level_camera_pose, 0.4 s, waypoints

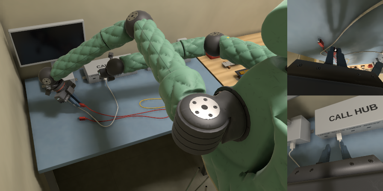R -168 950 1150, -34 75 57, 90 7 44, 31. L -286 980 960, 57 82 -2, 27 -17 95, 11. Base. Camera 1042, 3 69 73, 100 -5 0
R458737538466575557590507544031 L428745490557582498527483595011 B500500500

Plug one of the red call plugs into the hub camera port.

R453732524444574536578533553031 L428739499565576505536463585000
